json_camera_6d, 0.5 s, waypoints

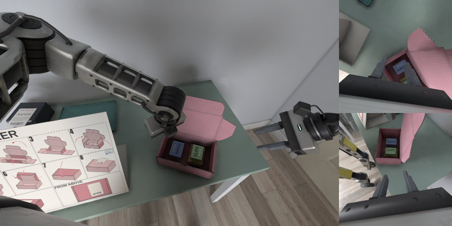R 283 83 469, -61 35 71, 8 -86 50, 40. L -25 65 528, -13 42 90, 87 -39 31, 48. Base. Head 12 50. Camera 587, 0 -64 -77
{"right": {"position": [0.283, 0.083, 0.469], "rotation": [-0.784, -0.365, -0.501, 0.082, -0.862, 0.500], "gripper": 0.040}, "left": {"position": [-0.025, 0.065, 0.528], "rotation": [-0.481, -0.818, 0.316, 0.867, -0.391, 0.307], "gripper": 0.048}, "base": [0.000, 0.000, 0.000], "head": [0.209, 0.873]}

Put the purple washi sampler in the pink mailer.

{"right": {"position": [0.282, 0.083, 0.469], "rotation": [-0.785, -0.365, -0.500, 0.081, -0.862, 0.501], "gripper": 0.040}, "left": {"position": [-0.116, 0.022, 0.547], "rotation": [-0.940, -0.340, -0.007, 0.265, -0.747, 0.610], "gripper": 0.051}, "base": [0.000, 0.000, 0.000], "head": [0.211, 0.872]}
